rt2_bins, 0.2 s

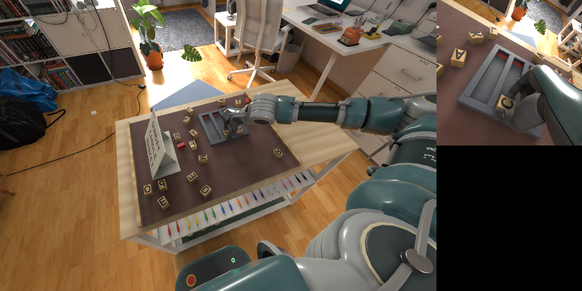R 512 -222 40, 1 21 -98, 100 -1 1, 7, tips 15 31 124, 15 63 125, 7 45 63, -10 43 56, -22 41 51. Base. Camera 121 -31 550, 55 -21 -81, -36 -93 0

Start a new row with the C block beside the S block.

0 127 128 127 128 128 128 255 128 124 129 127 133 129 128 128 128 128 128 128 128 128 128 128 128 128
